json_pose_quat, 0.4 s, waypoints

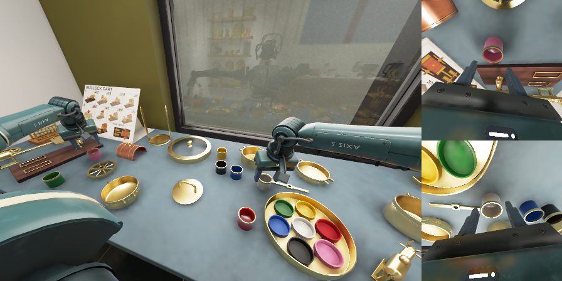R 517 44 48, 19 11 -98, -47 88 0, 58. L 313 787 76, 15 38 -91, -93 37 0, 62. Base. Camera 108 43 415, 75 41 -51, 48 -88 0
{"right": {"position": [0.517, 0.044, 0.048], "rotation": [0.104, -0.243, 0.964, 0.028], "gripper": 0.058}, "left": {"position": [0.313, 0.787, 0.076], "rotation": [0.172, -0.547, 0.811, 0.116], "gripper": 0.062}, "base": [0.000, 0.000, 0.000]}

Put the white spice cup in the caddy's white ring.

{"right": {"position": [0.517, 0.044, 0.039], "gripper": 0.052}}
